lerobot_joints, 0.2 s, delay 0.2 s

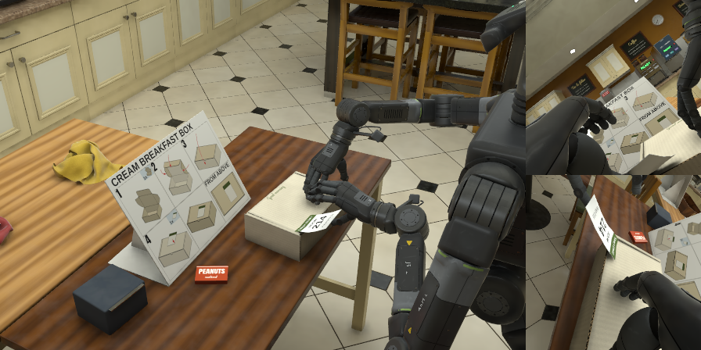R joints 60 41 -62 102 80 -68 -20, 447 -99 101, -5 -5 -100, 30 95 -6, 96, tips 15 -12 123, 21 106 124, 4 105 125, -13 107 122, -28 103 103. L joints 8 26 -56 140 -53 -71 59, 383 74 177, 77 -4 -64, -64 3 -77, 71, tips 15 -3 124, 21 -89 125, 4 -90 125, -13 -90 122, -28 -91 108. Torso joints 291. Base. Camera -72 1112 969, 44 -72 -53, -86 -52 -1
{"right_j1.pos": 60.1, "right_j2.pos": 40.5, "right_j3.pos": -62.5, "right_j4.pos": 102.0, "right_j5.pos": 79.7, "right_j6.pos": -68.5, "right_j7.pos": -19.5, "right_grip.pos": 100, "right_thumb_x.pos": 15.0, "right_thumb_y.pos": -11.9, "right_thumb_z.pos": 123.0, "right_index_x.pos": 21.0, "right_index_y.pos": 105.8, "right_index_z.pos": 124.2, "right_middle_x.pos": 4.2, "right_middle_y.pos": 105.2, "right_middle_z.pos": 125.3, "right_ring_x.pos": -12.6, "right_ring_y.pos": 107.2, "right_ring_z.pos": 121.7, "right_little_x.pos": -27.7, "right_little_y.pos": 103.4, "right_little_z.pos": 102.7, "left_j1.pos": 8.2, "left_j2.pos": 26.5, "left_j3.pos": -56.2, "left_j4.pos": 139.8, "left_j5.pos": -53.5, "left_j6.pos": -70.8, "left_j7.pos": 58.6, "left_grip.pos": 74, "left_thumb_x.pos": 14.9, "left_thumb_y.pos": -2.9, "left_thumb_z.pos": 124.5, "left_index_x.pos": 21.3, "left_index_y.pos": -88.8, "left_index_z.pos": 125.4, "left_middle_x.pos": 4.0, "left_middle_y.pos": -89.5, "left_middle_z.pos": 125.4, "left_ring_x.pos": -12.6, "left_ring_y.pos": -89.5, "left_ring_z.pos": 121.8, "left_little_x.pos": -27.6, "left_little_y.pos": -91.2, "left_little_z.pos": 108.4, "t1.pos": 291.3, "forward.pos": 0.0, "left.pos": 0.0, "turn_left.pos": 0.0}

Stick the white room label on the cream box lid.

{"right_j1.pos": 60.2, "right_j2.pos": 40.2, "right_j3.pos": -63.0, "right_j4.pos": 101.5, "right_j5.pos": 79.7, "right_j6.pos": -69.2, "right_j7.pos": -19.5, "right_grip.pos": 100, "right_thumb_x.pos": 15.1, "right_thumb_y.pos": -11.9, "right_thumb_z.pos": 122.6, "right_index_x.pos": 21.3, "right_index_y.pos": 105.6, "right_index_z.pos": 124.2, "right_middle_x.pos": 4.4, "right_middle_y.pos": 106.2, "right_middle_z.pos": 126.2, "right_ring_x.pos": -12.6, "right_ring_y.pos": 107.2, "right_ring_z.pos": 121.7, "right_little_x.pos": -27.9, "right_little_y.pos": 104.7, "right_little_z.pos": 101.8, "left_j1.pos": 8.2, "left_j2.pos": 26.5, "left_j3.pos": -56.2, "left_j4.pos": 139.8, "left_j5.pos": -53.4, "left_j6.pos": -70.9, "left_j7.pos": 58.5, "left_grip.pos": 75, "left_thumb_x.pos": 14.9, "left_thumb_y.pos": -2.0, "left_thumb_z.pos": 124.5, "left_index_x.pos": 21.2, "left_index_y.pos": -89.0, "left_index_z.pos": 125.3, "left_middle_x.pos": 4.1, "left_middle_y.pos": -89.7, "left_middle_z.pos": 125.4, "left_ring_x.pos": -12.6, "left_ring_y.pos": -89.7, "left_ring_z.pos": 121.8, "left_little_x.pos": -27.5, "left_little_y.pos": -91.3, "left_little_z.pos": 108.4, "t1.pos": 291.1, "forward.pos": -0.1, "left.pos": -0.1, "turn_left.pos": 0.0}
